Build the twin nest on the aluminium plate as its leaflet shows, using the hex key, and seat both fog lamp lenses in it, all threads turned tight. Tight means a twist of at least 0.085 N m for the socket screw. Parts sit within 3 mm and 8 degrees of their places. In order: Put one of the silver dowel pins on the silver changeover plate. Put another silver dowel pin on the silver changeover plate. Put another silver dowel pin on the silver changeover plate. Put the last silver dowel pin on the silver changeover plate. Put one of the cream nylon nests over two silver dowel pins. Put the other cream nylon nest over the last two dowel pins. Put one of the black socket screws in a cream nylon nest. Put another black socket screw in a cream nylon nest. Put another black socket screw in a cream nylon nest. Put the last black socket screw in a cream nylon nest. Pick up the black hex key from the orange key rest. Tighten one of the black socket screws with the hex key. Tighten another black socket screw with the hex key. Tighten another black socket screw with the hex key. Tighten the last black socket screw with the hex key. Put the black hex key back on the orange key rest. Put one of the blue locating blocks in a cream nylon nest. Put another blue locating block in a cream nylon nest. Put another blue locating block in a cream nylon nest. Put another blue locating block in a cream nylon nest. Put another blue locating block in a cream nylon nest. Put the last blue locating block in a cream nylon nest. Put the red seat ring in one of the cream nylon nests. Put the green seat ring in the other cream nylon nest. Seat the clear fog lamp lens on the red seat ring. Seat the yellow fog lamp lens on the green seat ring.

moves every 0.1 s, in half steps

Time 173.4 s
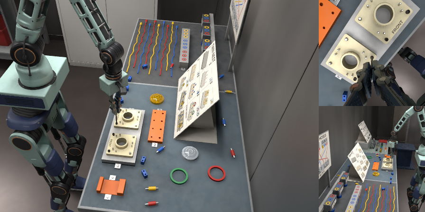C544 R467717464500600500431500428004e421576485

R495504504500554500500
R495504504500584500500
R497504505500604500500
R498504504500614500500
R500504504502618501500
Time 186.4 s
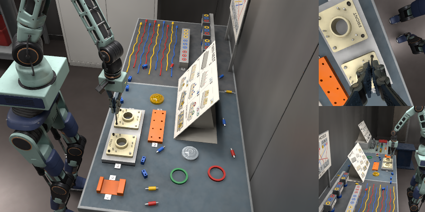C544 R467717464500600500403500523004e421577490

R500510500500504500500
R500508500500534500500
R499504502500568500500e511506522
R499504502500596500500
R499504502500612500500
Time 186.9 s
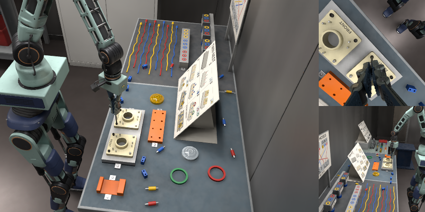C544 R467718464500600500422500562004e423578494

R499504502500620500500e512514541
R501504503498620499500
R501504503498620499500
R501504503500622500500e519520549
R502504501500622500500
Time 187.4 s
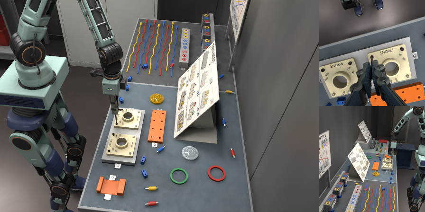C544 R466718465500600500521500598004e426582505

R503504504500622500500
R501504503498620499500e517532555
R501504503498620499500
R504504502500622500500
R504504502500620500500e522544555
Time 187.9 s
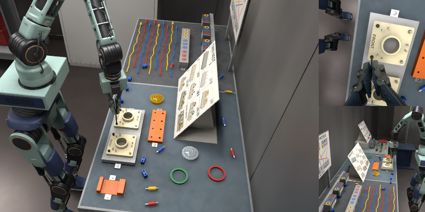C544 R467718465500600500597500523004e430590519

R504504502498622499500
R503506504498620499500
R502506501499620497500e520548547
R502506501501618498500
R504506502500608500500
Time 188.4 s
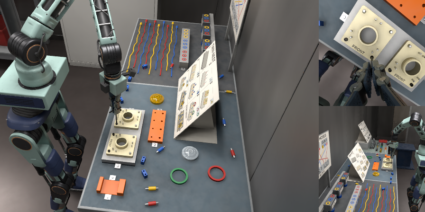C544 R467718465500600501564500423004e435601532

R504506502500586500500
R502506501500552500500
hold
hold
hold
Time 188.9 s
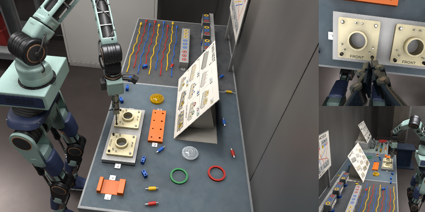C544 R467718465500600501528501404004e437606535

R501502503498490499500e497504505
R501498503498482499500
R502490501500486500500
R502482501
R500478500501494498500
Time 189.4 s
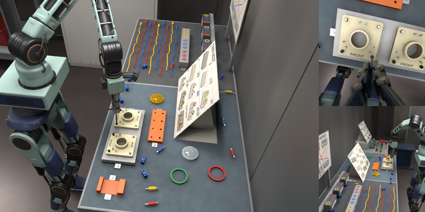C544 R467716465500600500537500407004e435605535

R499476497500486500500
R498478495499462502500
R499480493502436501500
R499482490502412501500e479456463
R500482488500394500500e477452455
